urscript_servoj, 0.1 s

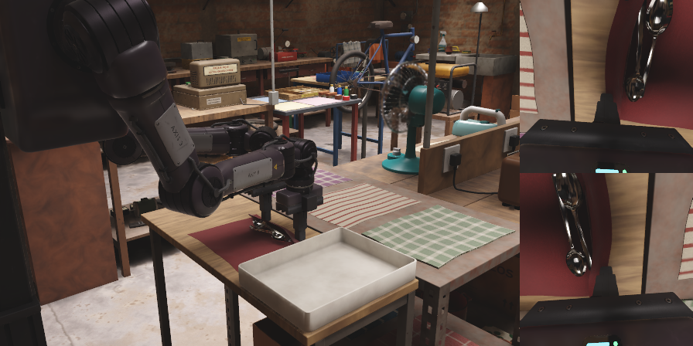R joints 21 -7 -18 67 8 -89 -78, 542 -70 14, 0 0 -100, 100 0 0, 0. L joints 26 -5 -12 62 -34 -87 -44, 550 79 14, 0 0 -100, -100 1 0, 0. Torso joints 867. Base. Camera -176 -902 526, 56 77 -30, 80 -59 -3
servoj([0.3739, -0.1289, -0.3157, 1.1661, 0.1323, -1.5572, -1.3585]) # right
rq_move(255) # right
servoj([0.4507, -0.0791, -0.2128, 1.0809, -0.5854, -1.5250, -0.7669]) # left
rq_move(255) # left
set_torso([0.867])
set_base([0.000, 0.000, 0.0000])

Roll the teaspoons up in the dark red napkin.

servoj([0.3936, -0.1345, -0.3078, 1.1333, 0.1282, -1.5432, -1.3592]) # right
servoj([0.4743, -0.0778, -0.2190, 1.0440, -0.5769, -1.5077, -0.7721]) # left
set_base([0.000, 0.000, 0.0001])
